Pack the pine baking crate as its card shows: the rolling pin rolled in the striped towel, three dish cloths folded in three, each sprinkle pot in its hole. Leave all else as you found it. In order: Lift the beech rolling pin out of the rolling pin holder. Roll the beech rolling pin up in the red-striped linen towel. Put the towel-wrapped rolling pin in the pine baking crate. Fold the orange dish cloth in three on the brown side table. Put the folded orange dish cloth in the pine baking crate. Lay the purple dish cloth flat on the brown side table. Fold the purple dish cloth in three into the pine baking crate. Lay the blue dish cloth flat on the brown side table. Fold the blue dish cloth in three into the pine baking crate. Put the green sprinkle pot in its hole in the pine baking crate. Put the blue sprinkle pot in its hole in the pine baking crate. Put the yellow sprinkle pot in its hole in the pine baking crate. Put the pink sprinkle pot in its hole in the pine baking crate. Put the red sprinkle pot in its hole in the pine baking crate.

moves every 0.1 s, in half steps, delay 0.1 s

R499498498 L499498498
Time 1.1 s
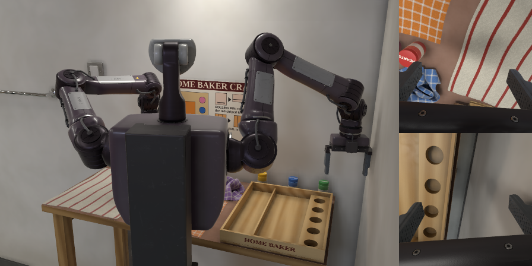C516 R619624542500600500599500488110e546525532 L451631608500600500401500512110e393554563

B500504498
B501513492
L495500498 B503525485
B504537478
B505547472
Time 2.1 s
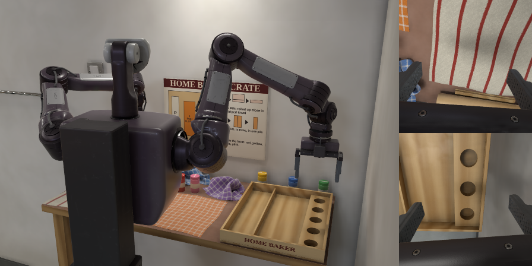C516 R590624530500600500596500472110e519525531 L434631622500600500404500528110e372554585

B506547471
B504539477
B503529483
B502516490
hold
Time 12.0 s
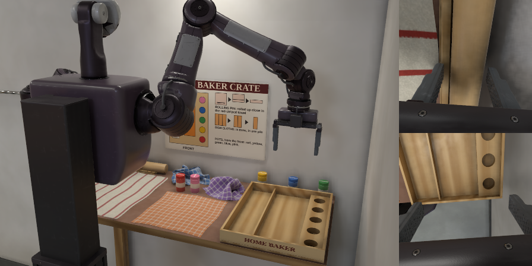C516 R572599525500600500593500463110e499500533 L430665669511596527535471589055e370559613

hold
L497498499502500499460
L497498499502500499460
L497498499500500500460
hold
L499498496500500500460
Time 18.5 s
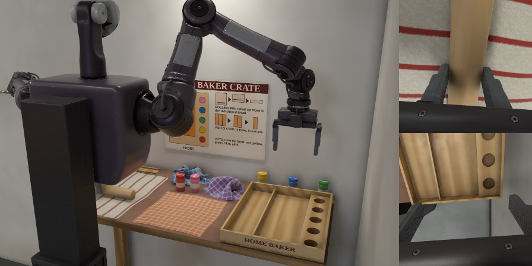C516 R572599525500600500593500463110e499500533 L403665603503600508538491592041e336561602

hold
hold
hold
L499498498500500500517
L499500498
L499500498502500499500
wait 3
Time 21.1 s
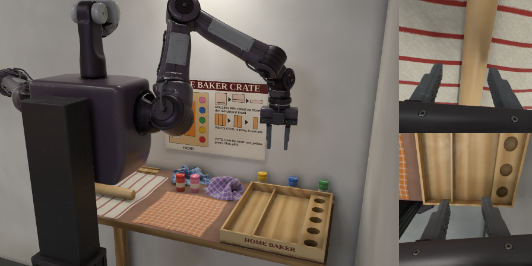C516 R560600536500600500597500477040e487498534 L397653599502600504538495592058e327557595

R468502523500488500500 L448496473493500505500
R472504522500490500500 L453500474496500501500
R472506522500492500500 L457504474
R472504522500492500500 L460510475
R473504519501492502500e486494491 L460514475
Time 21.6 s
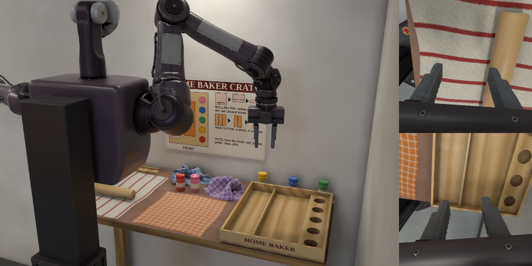C516 R551601543500600499599500487040e479499536 L383652593500600500538500592058e314561581

R474506517501492502500e491488478 L460516475
R476506516502492499500e493488477 L462520474
R480504515502492499500e493490483 L464522476
R483504511500494500500e496494489 L468520480
R488504509500496500500 L479516485e490498474
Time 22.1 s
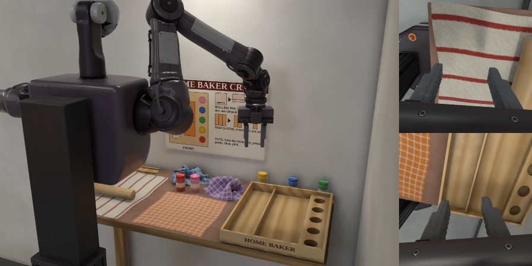C516 R544602549500600500600500495040e475496532 L372657586500600500538500592058e306566564

R493502505500496500500 L490510491
L496504495
L499500498
hold
hold
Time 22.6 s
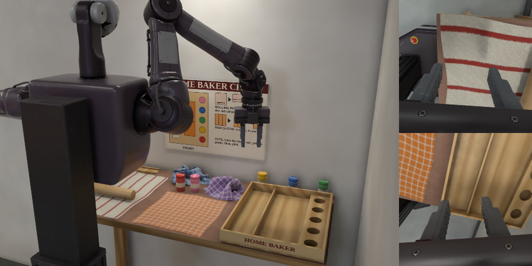C516 R542603551500600500600500498040e474496531 L368660585500600500538500592058e304566560

hold
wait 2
R502498495 L504498499
hold
L503500497
hold
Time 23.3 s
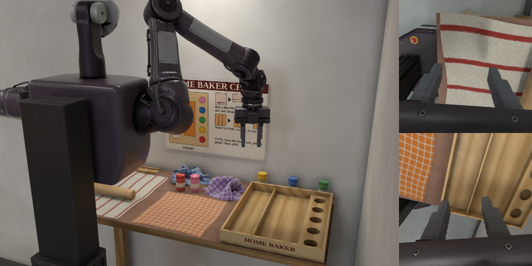C516 R542602550500600500600500498040e474496531 L369660585500600500538500592058e304566560

hold
R503500497
R506502498
R510506498502502499500
R516510498503502497500
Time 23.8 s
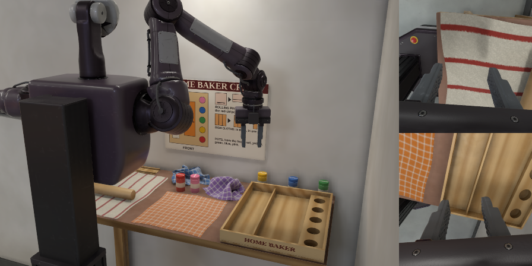C516 R543603550501600500600499497040e474496531 L369660585500600500538500592058e304566560

R523514497503502497500e511512522
R528516495504502494500e512516530
R535520495505502491500e515518533
R541522494504504490500e520522535
R546524492504504490500e522526539
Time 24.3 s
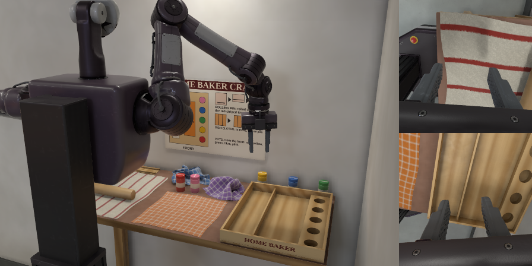C516 R550608550506600503600494495040e478499537 L369660585500600500538500592058e304566560

R554526489506502487500e523532542
R559526487506502483500e525538546
R563526481505502481500e526542548
R569524479504502479500e530550548 L499498498
R574522475504500477500e530558548
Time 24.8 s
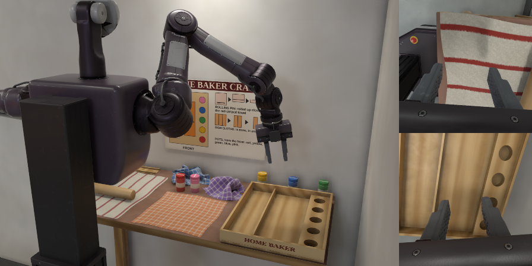C516 R566615546521597507597479492040e485509549 L369660585500600500538500592058e304566560

R575516472503498475500e528564549
R576512469500496474500e528570547
R578506469499494470500e526576543
R576500469498490468500e525582540
R573492473498488468500e525588535
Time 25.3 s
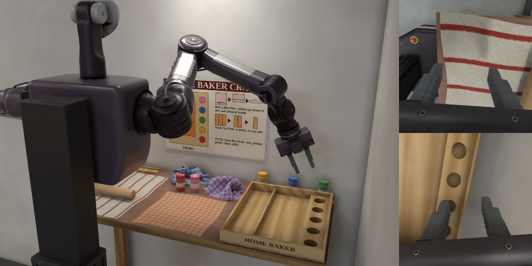C516 R587619538545589509589455495040e494527561 L369660585500600500538500592058e304566560

R570488476496484469500e523592530
R565484485494480470500e520594522
R559480491494478470500e516602517
R552476501494474470500e515602511
R542478509493470473500e512600504
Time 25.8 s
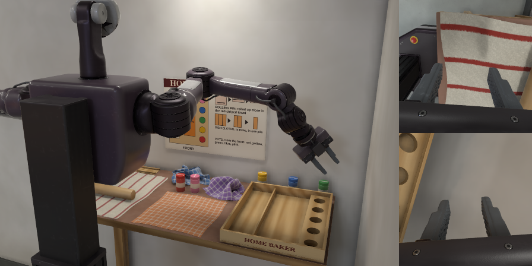C516 R606614534566573515572432514040e500552568 L369660585500600500538500592058e304566560

R532480520492468475500e507600495 Le500504506
R523484530491466478500e503598492
R512490536490466480500e500598483
R504494542491464482500e497592477
R493504546492462486500e497586471
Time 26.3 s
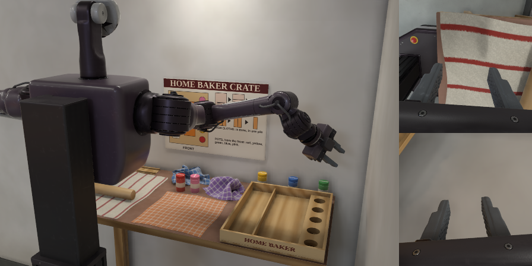C516 R613610542573560531547422540040e502580566 L369660585500600500538500592058e304566560

R485510549492462490500e497580467
R477518550493464494500e494574464
R471524546494464496500e494568464
R466528544493466499500e493562462
R463532541494468500500e491554463
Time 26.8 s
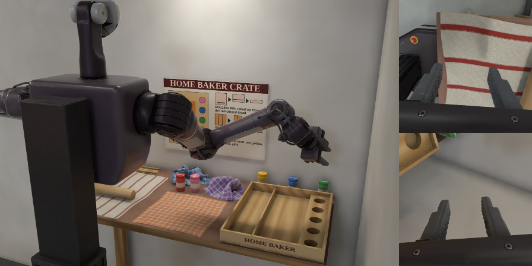C516 R607615557563559551524423559040e501602557 L369660585500600500538500592058e304566560

R460534535494470502500e490546465
R461532531495472504500
R461532526495476504500
R465530520495480504500
R468526517498482505500
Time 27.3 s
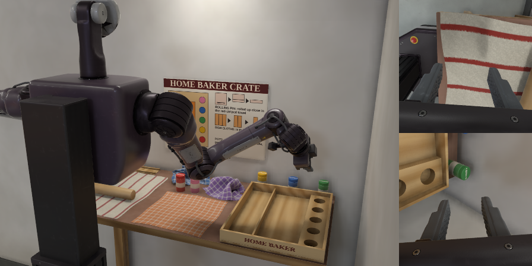C516 R596625567546564561510428568040e499616547 L369660585500600500538500592058e304566560

R472522511498486505500
R479518506499490503500
R486512503499492503500
R492504501
R497500499
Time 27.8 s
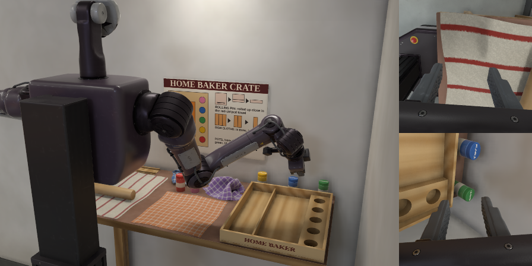C516 R590630570537567564505429571040e497621541 L369660585500600500538500592058e304566560

hold
R499500498
hold
hold
R502496495499498498500
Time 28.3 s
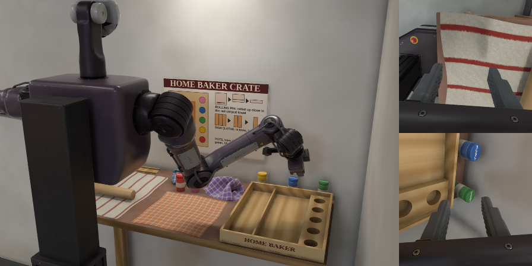C516 R590630570537567565505429570040e497621541 L369660585500600500538500592058e304566560

R509490490497496493500
R516484485493494488500
R522478480486490482500
R527470476481486475500
R531462475478482468500e517508483
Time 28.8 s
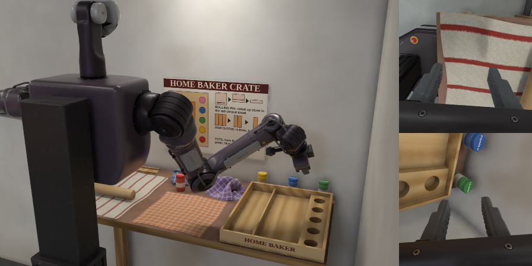C516 R594626567540568561492436576040e500622538 L369660585500600500538500592058e304566560

R535454473472478464500e515508479
R533446474467476461500e522510470
R532440477463472457500e526510464
R527434483459468452500e530510462
R520432490452464450500e532508455
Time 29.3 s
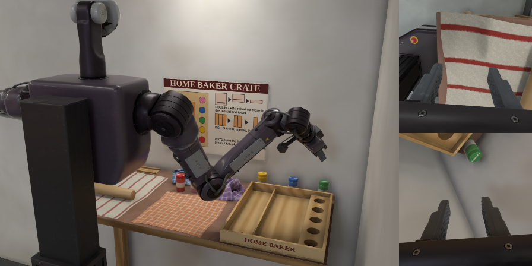C516 R603612560552569550454473585040e506626529 L369660585500600500538500592058e304566560

R511432500447460448500e534506450
R501434508442458448500e533502448
R490440517438456447500e533500444
R478450526434452449500e534496441
R467464535430452450500e534492441
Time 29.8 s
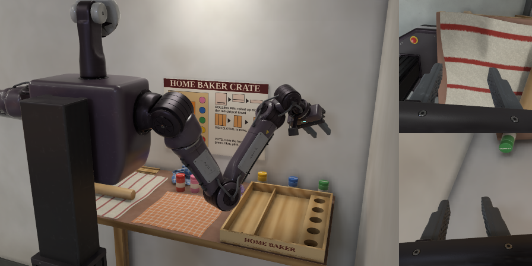C516 R604594563568564536429546553040e516627513 L369660585500600500538500592058e304566560

R457478539428450449500e533490442
R449494540425448453500e533486442
R444510538424448455500e531480444
R440526533423450458500e530476445
R437542525422450460500e527472450
